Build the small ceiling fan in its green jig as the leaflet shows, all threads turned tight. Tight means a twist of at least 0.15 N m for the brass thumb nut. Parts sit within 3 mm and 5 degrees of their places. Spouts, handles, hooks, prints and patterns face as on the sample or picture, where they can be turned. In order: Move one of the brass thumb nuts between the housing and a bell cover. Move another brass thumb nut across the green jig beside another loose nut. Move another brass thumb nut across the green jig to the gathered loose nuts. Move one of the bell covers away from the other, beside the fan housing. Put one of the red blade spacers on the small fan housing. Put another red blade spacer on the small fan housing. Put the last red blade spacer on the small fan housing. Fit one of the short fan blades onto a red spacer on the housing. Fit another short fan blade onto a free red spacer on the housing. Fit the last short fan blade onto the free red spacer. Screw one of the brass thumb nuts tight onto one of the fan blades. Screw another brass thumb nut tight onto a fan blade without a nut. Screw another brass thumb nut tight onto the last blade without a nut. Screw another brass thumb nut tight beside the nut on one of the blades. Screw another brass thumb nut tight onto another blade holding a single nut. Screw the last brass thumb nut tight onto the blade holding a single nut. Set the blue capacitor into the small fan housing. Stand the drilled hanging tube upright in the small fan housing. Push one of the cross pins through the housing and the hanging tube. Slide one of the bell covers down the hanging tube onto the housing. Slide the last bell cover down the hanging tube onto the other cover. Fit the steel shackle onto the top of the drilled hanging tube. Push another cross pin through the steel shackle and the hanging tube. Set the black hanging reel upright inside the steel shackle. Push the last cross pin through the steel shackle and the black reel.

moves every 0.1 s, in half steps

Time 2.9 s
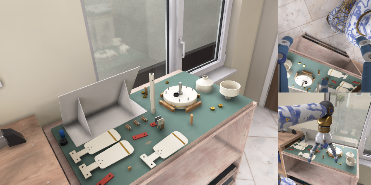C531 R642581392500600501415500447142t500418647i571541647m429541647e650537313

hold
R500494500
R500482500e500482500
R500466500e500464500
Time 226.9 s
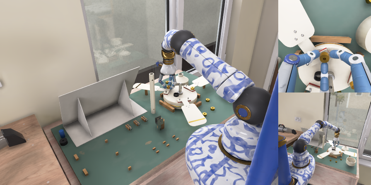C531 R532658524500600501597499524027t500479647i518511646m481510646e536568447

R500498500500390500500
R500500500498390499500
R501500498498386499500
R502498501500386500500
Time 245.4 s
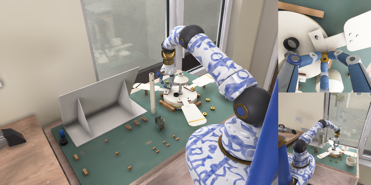C531 R532658524501600501481499598015t500484645i514508645m487507646e544564450

R498498499502606501500
R498498499502606501500
R498496499500606500500
R499498502500602500500
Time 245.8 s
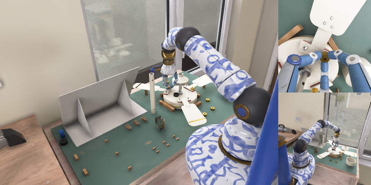C531 R532658524501600501555499583015t500484645i514507645m487507646e540566449

R499496502502584501500
R499496502502564501500e483506493
R499498502500554500500
R499498502500552500500
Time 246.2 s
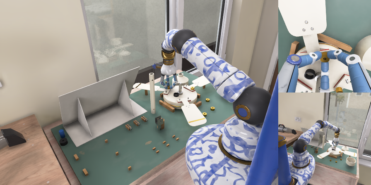C531 R532658524500600501590499544015t500484645i515506645m488509645e537567448

R499496502502552501500
R499496502502552501500i478492487m518487487
R500496500500552500500t500512494i480495490m515487490
R502496501500552500500t500513493i478496488m516484488
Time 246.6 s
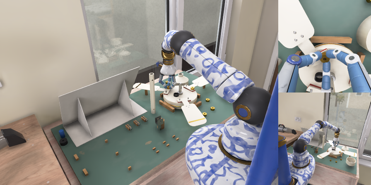C531 R532658524500600501599500512015t500485645i515503645m489512645e536568447

R502498501500552500500t500509496i483500492m509486492
R500496500500552500500t500510495i480500491m511484491
R500496500500552500500t500512494i478499489m513482489
R500498500500554500500t501514493i475498487m515480487
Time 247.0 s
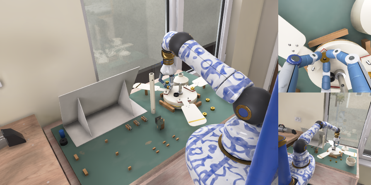C531 R532658525500600501597500474015t500485645i515503645m489512645e534570447

R501496498501554498500i475499487
R501496498501550498500t501514493m515479487
R501498498500538500500i475500487m514478486
R501496498500526500500
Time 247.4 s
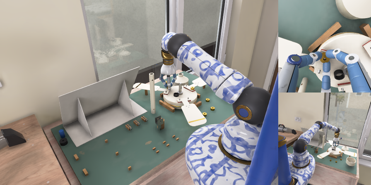C531 R532658525500600501579500439015t500485645i515503645m489512645e533571446

R501496498500520500500t501514493i474502487m513477486
R500500500500496500500
Rt501514493i473503487m513476486
R501498498
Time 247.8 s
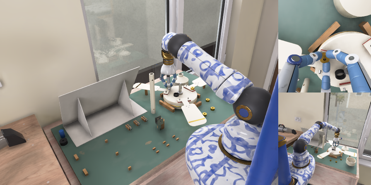C531 R532658525500600501578500438014t500485645i514504645m488511646e533571447

Rt501514493i474504487m513475486
hold
Rt501510495i481499491m513485490
Rt500503499i494501498m503495498
Rt500499500i501500500m499500500
Rt500499500i501501500m498500500
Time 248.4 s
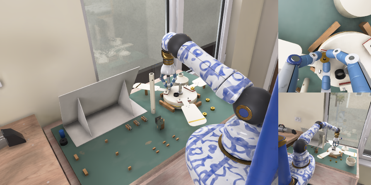C531 R532658525500600501578500438017t500484646i516503645m488512646e533571447

Rt500498500i501502500m498500500
Rt500498500i501503500m497500500
Rt500497500i501503500m497501500
R500500500i501503500
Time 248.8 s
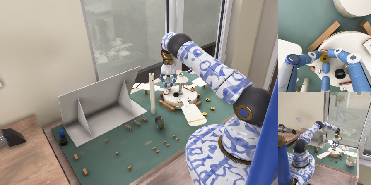C531 R532658524500600501578500437023t500481646i518506645m485513646e533571446

hold
Rt500499500i501502500m498500500
Rt500498501i501503501m497499501
Ri501503501
Rt500498501i501503501m497499501
Rm498499500
Rt500499500
R500496500
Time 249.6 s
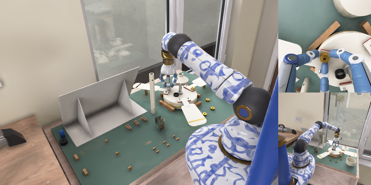C531 R532658524500600501578500437029t500478647i519510646m481511646e533571447

R500482500
R500466494
R501458475500504504500
R506456451498508510500i501501500
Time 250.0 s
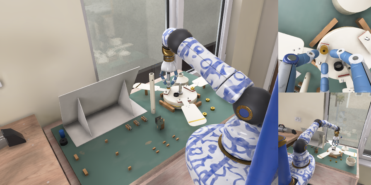C531 R532653522499600501577501436029t500477647i519511646m480511646e533565444

R511458427497510512500
R519464413496510511500
R530476407496508511500
R542488405496508511500
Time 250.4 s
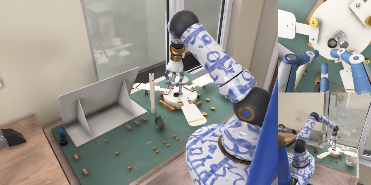C531 R537645503489599500572508431030t500477647i520511647m480511646e534547432

R553498409496508511500
R561506414496508511500e531452469
R567512417496508511500e536460480
R569516417494508510500e544464487
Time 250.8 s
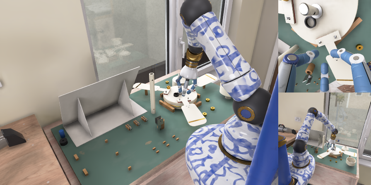C531 R548647486481598499567512427030t500477647i520511647m480511646e541535425

R569518422494508510500e547472495
R570520424494508510500
R568520426496506511500
R561520432496506511500
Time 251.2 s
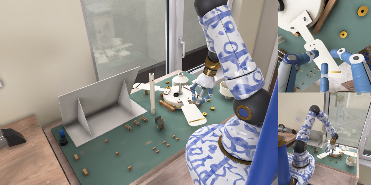C531 R564651468472596498561516422030t500477647i520511647m480511646e552530424

R553522437494506510500
R544524448494506510500
R534526457494506509500
R521528468497506507500
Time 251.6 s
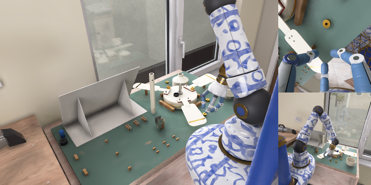C531 R571656458465594496556518419030t500477647i520511647m480511646e560530429

R505526481498504506500
R495522491
R488512497
R487504499
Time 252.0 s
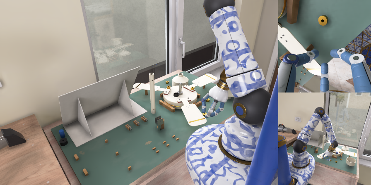C531 R571660455463593496555518418030t500477647i520511647m480511646e561533432

R487498499
R490498498
hold
R496500499
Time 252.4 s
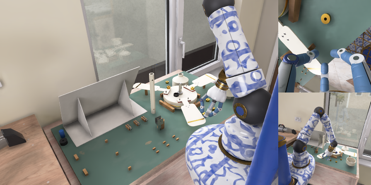C531 R569660455463593496555518418030t500477647i520511647m480511646e560533431

hold
hold
hold
R508484501
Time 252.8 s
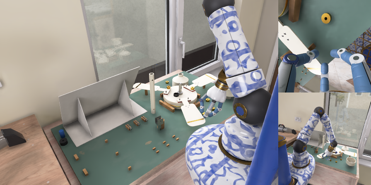C531 R569660455463593496555518418030t500477647i520511647m480511646e560532431

R514470503501498498500
R516472513502492494500
R520484527506484490500
R524496542510478485500
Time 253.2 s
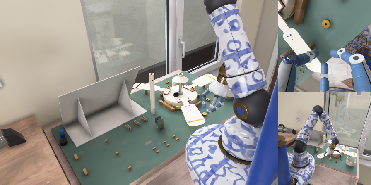C531 R573655459468595496562518423030t500477647i520511647m480511646e560530428

R530502555512474481500t500499500m499501500
R532508562511472478500
R532510566509470478500t500498500i501501500
R533512564509470478500
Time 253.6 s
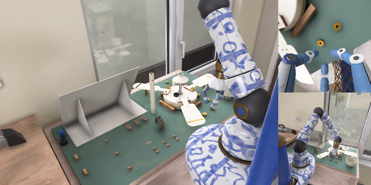C531 R580657472484599497579511440032t500476647i521512647m479512646e557534432

R532512562508472480500m499500500
R525514551507476481500
R519514540506480485500
R512516528505482487500
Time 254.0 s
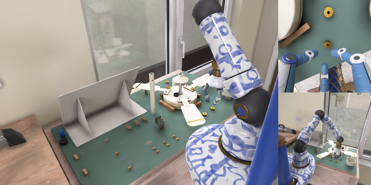C531 R585660482495600500588504453033t500475647i521512647m479512646e553539437

R510518519502486490500
R505522509502492494500
R502522501
R501514498
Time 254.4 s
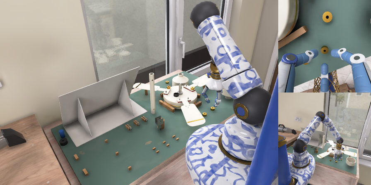C531 R587664484500600501591500459033t500475647i521512647m479512646e552543439

hold
R500500500
hold
R500502500
R502512501
R502522501
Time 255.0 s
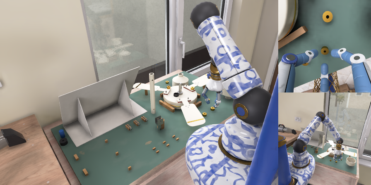C531 R587666484500600501591500459033t500475647i521512647m479512646e553544440

R502530501
R500532500e493524517
R500528500e492522514
R500518500501502498500e498514510
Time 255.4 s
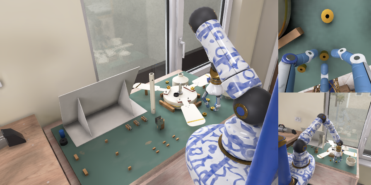C531 R587672485500600501591500459033t500475647i521512647m479512646e552548444

R500510500e502504505
R500502500500500500500
hold
Rt500503500i498499500m502499500
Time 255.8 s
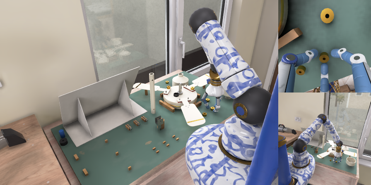C531 R587673485501600501591500459033t500475647i521512647m479512646e553549444

Rt500508500i493496500m507496500
Rt500502500i498499500m502499500
Rt500505498i493496497m507496497
Rt500504500i497498500m503498500
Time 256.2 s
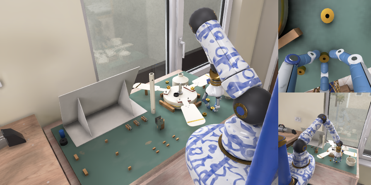C531 R587673484500600501591500459024t500480647i518510647m482510646e553549444

Ri497498500
Rt500498501i501500501m498502501
Rt500502498i496498498m504498498
Rt500506496i491495495m509495495
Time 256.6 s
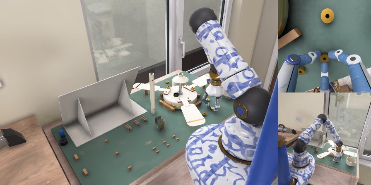C531 R587673485500600501591500459019t500482646i515508646m485509646e553549444

Ri492496496m508495496
Rt500504498i495497497m506497497
Rt500505498i494496496m507496496
Ri493496496
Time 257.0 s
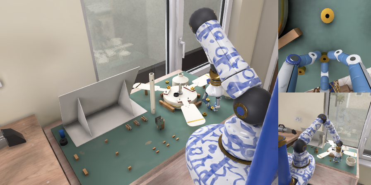C531 R587673484500600501591500459017t500483645i514507645m486508645e553549444

hold
hold
R500484500t500506497m508496496
R496468500500498500500i492497496m508495496
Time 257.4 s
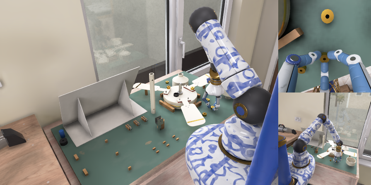C531 R587671485500600501591500459017t500483645i514507645m486508645e552548444

R482458502500492500500
R462454504500484500500i491496496
R441452509500476500500t500506498m509495496
R423452511500472500500
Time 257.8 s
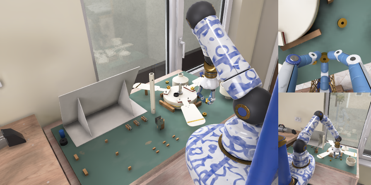C531 R577661486500600501596500471017t500483645i514508645m486508645e548542437

R414456511498474499500t500507497m510495495
R408460516498474499500
R410468516500474500500i490495495m510494494
R411474514500472500500t500507497
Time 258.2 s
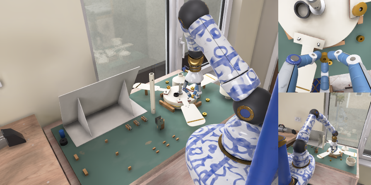C531 R560654489501600501599499488016t500484645i514508645m486508645e540539429

R420482512500476500500
R431488512499478502500t500508497
R447494509499480502500
R462502504500482500500
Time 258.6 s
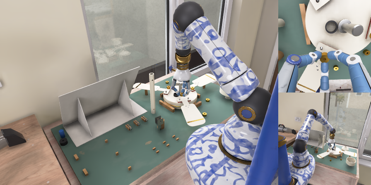C531 R545651491501600501600499507016t500484646i514508645m486508645e536540426

R480512503
R493518502502496501500
hold
R503504499499500502500
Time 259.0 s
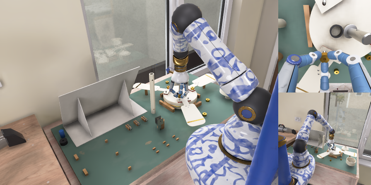C531 R543654491501600501599499510016t500484646i514508645m486508645e535541427

hold
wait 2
R498500499
R497502501
R497504501
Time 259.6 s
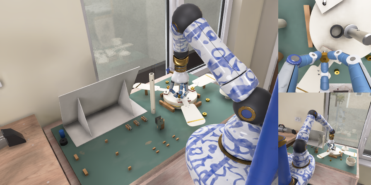C531 R543654491500600501599500510016t500484646i514508645m486508645e535542427

R500506500
R500508500
R500508500
R500508500
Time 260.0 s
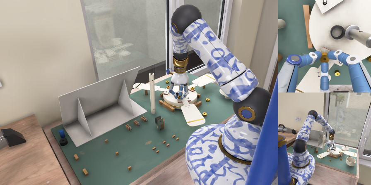C531 R542656491500600501599500510016t500484646i514508645m486508645e534542428

R502508501
R502508501
R500508500
hold
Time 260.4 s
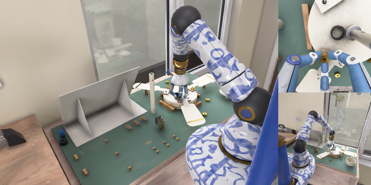C531 R543658491500600501599500510016t500484646i513508645m486508645e534543429

R500498500
hold
R500500500
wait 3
R500500500500538500500t500509495i487494493m513492493
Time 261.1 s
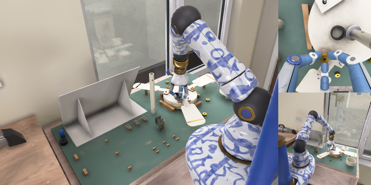C531 R543658491500600501599500510016t500484646i513508645m486509645e534543429

R500500500500574500500t500512494i484492491m517490491
R500500500500590500500t500513493m517490490
R500500500500590500500i483493491
R500500500501590498500m516489490
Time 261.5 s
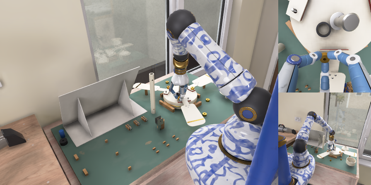C531 R543658491500600501592500460015t500485645i514507645m487509645e529546428

R500500500501590498500t500509495i487495493m512491493
R500500500502590501500t500503499i495498498m504497498
R500500500502584501500t500499500i501500500m499500500
R500500500500554500500t500499500i501501500m499501500
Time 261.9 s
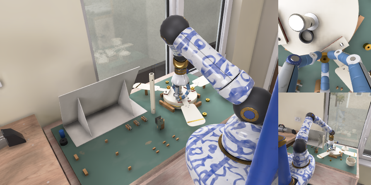C531 R543658491500600501542501409017t500484645i515507645m486510645e524550426

R500500500500522500500t500499500i501501500m499501500
hold
Rt500499500
R500500500500490500500
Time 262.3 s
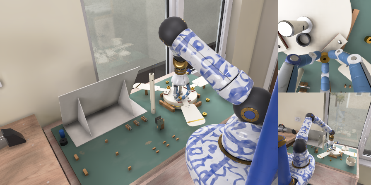C531 R543658491500600501532501405020t500483645i516508645m485511645e523550425

R500500500500452500500
R500500500498412499500i499501499
R500498500500392500500e527480508
R500498500500388500500m500499500
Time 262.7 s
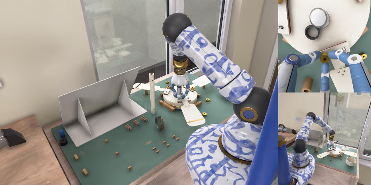C531 R543658491500600501576500435021t500482645i516509645m484511645e527547427

R500498500500388500500i500499500
R500500500500388500500
R500500500500388500500
R500498500500388500500
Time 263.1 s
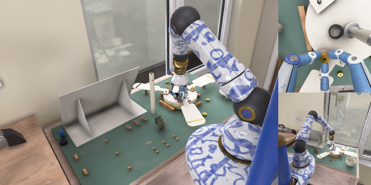C531 R543658491500600501600500502021t500482645i516508645m484510646e535543429

R500498500498386499500m501500499
R500498500498388499500
R500500500500388500500
R500500500500388500500
